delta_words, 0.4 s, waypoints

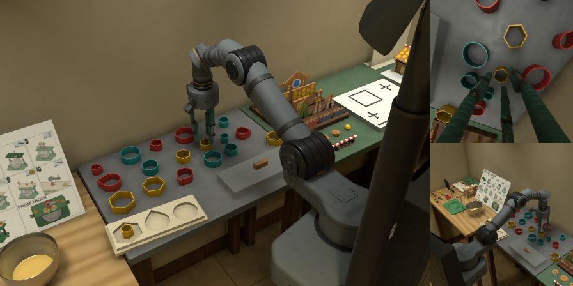R -53 890 1208, 0 100 -2, -98 -1 -20, 46. Base. Camera 944, -1 61 80, 100 2 0

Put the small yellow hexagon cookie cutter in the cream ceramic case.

R right 1 down 24 away 1 tipaway 0 B500500500
